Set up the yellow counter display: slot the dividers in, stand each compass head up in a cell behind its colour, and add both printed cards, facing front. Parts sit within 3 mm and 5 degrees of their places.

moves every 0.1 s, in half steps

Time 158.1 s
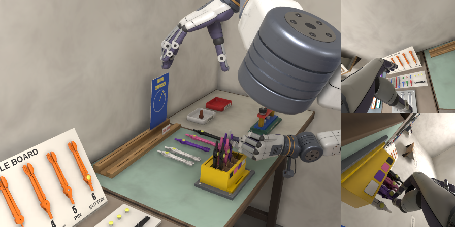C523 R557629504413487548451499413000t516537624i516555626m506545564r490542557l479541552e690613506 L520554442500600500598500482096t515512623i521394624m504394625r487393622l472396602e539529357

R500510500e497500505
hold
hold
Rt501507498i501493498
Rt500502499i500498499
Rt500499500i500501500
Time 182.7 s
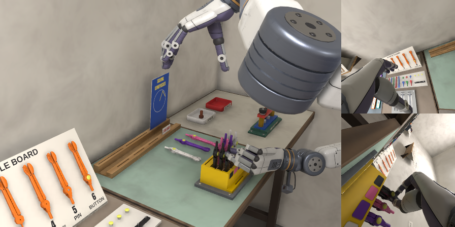C523 R552631489415485550450498414001t514535624i516559626m507545564r490543556l479541552e684618503 L520554442500600500598500482096t515512623i521394624m504394625r487393622l472396602e539529357

hold
Rm500500502r500499502l500499502
Rm500499505r500500504l501498503
R503500497t501500500m500500505r500499504l500498505
R518498490m500499506l500499504
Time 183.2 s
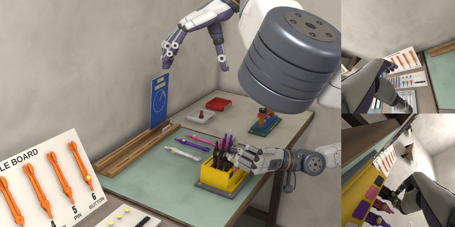C523 R553631489415485550450498414004t514533624i516561626m507544568r490542560l479540555e684618502 L520554442500600500598500482096t515512623i521394624m504394625r487393622l472396602e539529357

R533492486499500498500m500501504r500497504l500500504
R540480496494500489500m500500502r500498504l500500502
R536470512488500479500m499500502l500500502
R526460535480500470500r500500502
R516456554479500465500m500500502r500500502
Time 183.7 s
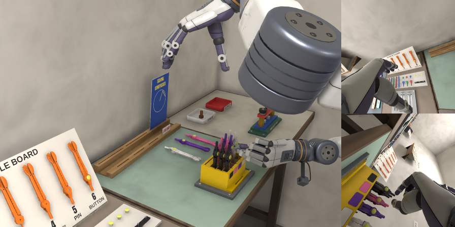C523 R560627490414500551449497414004t515533624i516561626m506544572r490540565l478539559e694612499 L520554442500600500598500482096t515512623i521394624m504394625r487393622l472396602e539529357

R503456570478500464500m500500502
R492462582478498464500e485508517
R482472592478498464500
R473482600478500464500
R465496606478500464500
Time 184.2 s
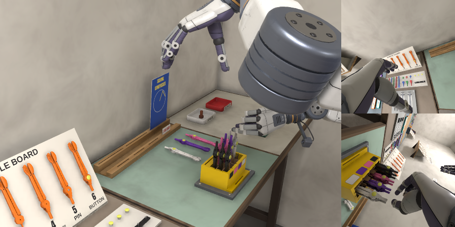C523 R558620510418535546450496414004t515533624i516561626m506544574r490540566l478539559e689613508 L520554442500600500598500482096t515512623i521394624m504394625r487393622l472396602e539529357

R459510611478500464500e423492612
R453522610478500464500
R451532607480502462500
R449540606480502462500
R450548603480502462500e409468579
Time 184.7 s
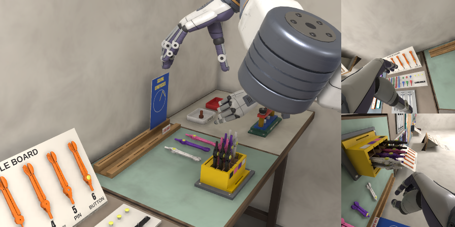C523 R548627536434566537448496415004t515533624i516561626m506544574r490540566l478539559e670608534 L520554442500600500598500482096t515512623i521394624m504394625r487393622l472396602e539529357

R449554599480502462500e402472564
R449558596481502461500e394476550
R448560594480504460500
R450562590478504461500
R453560582480504462500
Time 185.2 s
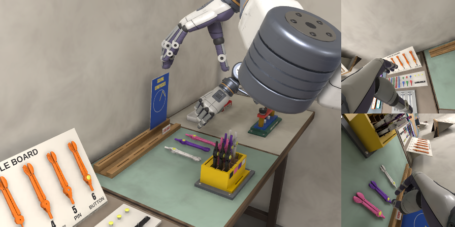C523 R537642559461589524446498416004t515533624i516561626m506544574r490540566l478539559e644602546 L520554442500600500598500482096t515512623i521394624m504394625r487393622l472396602e539529357

R457556574481502464500
R462546562482502465500
R470534548483502470500
R483518527489502480500
R494506512
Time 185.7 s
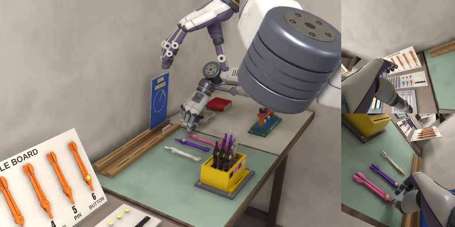C523 R530652572485598509445499417004t515533624i516561626m506544574r490540566l478539559e614595546 L519554442500600500598500482096t515512623i521394624m504394625r487393622l472396602e539529357

R503502503
hold
hold
hold
R498512501t500496500i499503500
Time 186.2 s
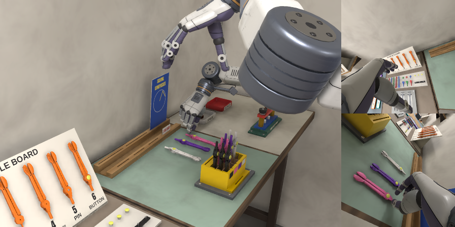C523 R530652573486599509444500417004t515533624i516561626m506544574r490540566l478539559e614594546 L520554442500600500598500482096t515512623i521394624m504394625r487393622l472396602e539529357

R500522503
R501528502t500497500
R500526500
R499520498
R498512501m500499500
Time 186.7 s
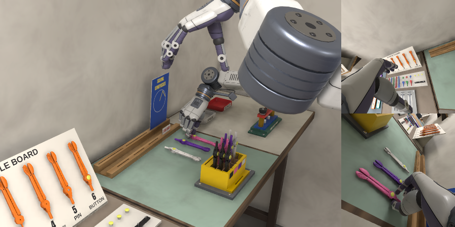C523 R530658573486599509444500417009t515530624i515563626m506544574r490540566l478539559e611595544 L520554442500600500598500482096t515512623i521394624m504394625r487393622l472396602e539529357

R498504501
hold
R500504500
hold
Ri500502500
Rt500505500i501495500
hold
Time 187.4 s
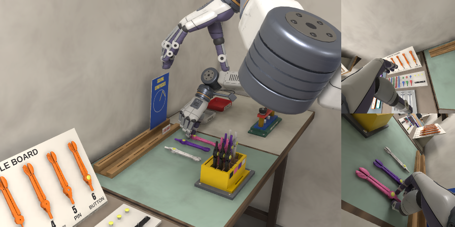C523 R530658573485598509444500417008t515530624i515563626m506543575r490540566l478539559e611595544 L520554442500600500598500482096t515512623i521394624m504394625r487393622l472396602e539529357

Rt500505500i501494500
Rt500505500i501493500
Rt500505500i501492499
Rt500505500i501491499
Rt500502499i501493498
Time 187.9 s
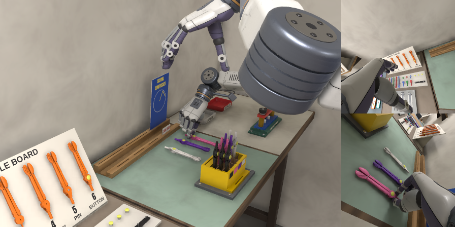C523 R530658573485598509444499417000t515537625i516558627m506543574r490540566l478539559e611595544 L520554442500600500598500482096t515512623i521394624m504394625r487393622l472396602e539529357

R503506503502500499500t501506497i502490496m500500498r500501498l501500499
Rt501509497i502489496m500500497r500500497l501500497
Rt501512497m500500497r500500497
Ri502489497m500500497r500500497l501500497
Rt501509498m500500497r500500497
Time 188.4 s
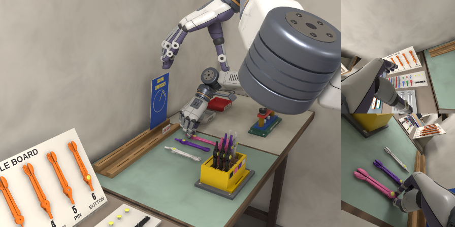C523 R530658573485598510444500417000t515537625i516556627m506543571r490540563l479539556e611595544 L520554442500600500598500482096t515512623i521394624m504394625r487393622l472396602e539529357

R501504502t501509497m500500497r500500497l500500498
R501500502
R507490496504500505500i501488496m500500497r500500497l500500498
R519474485510500515500
R533458468516500526500m500500497r500501498l500501498
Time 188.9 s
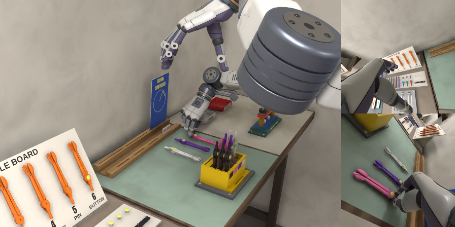C523 R531656572482597513444500417000t515537625i516555627m506543567r491540559l479539553e618597545 L519554442500600500598500482096t515512623i521394624m504394625r487393622l472396602e539529357

R546448452518498535500
R554440440520496538500
R558436432522496539500i502490497m500501498r499501499l500501499
R560434425520496540500
R564436420519496539500
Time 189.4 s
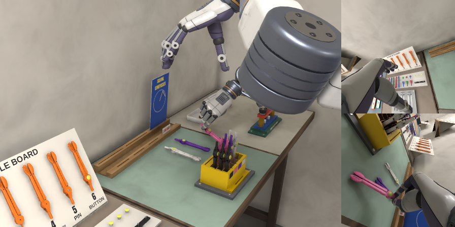C523 R541643560457586527446499416000t515537624i516554626m506544564r490541557l478541552e654601546 L520554442500600500598500482096t515512623i521394624m504394625r487393622l472396602e539529357

R564436417519498539500t501510497r500502499e623516451
R563436413522498539500e613522433
R559438411522498539500e605524420
R556440408522498539500e594520413
R549446406520498538500e585520408
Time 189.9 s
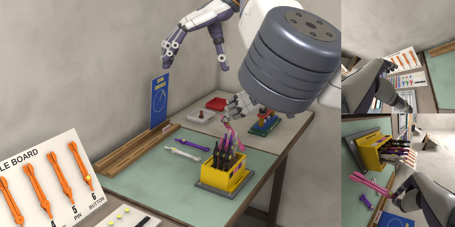C523 R556625537429559540449497414000t515537624i517555626m506544563r490543556l478541551e681605530 L520554442500600500598500482096t515512623i521394624m504394625r487393622l472396602e539529357

R543450403522500536500
R534456403522500536500
R526462402522500536500
R513472405522500536500
R498480409522500536500e522512428
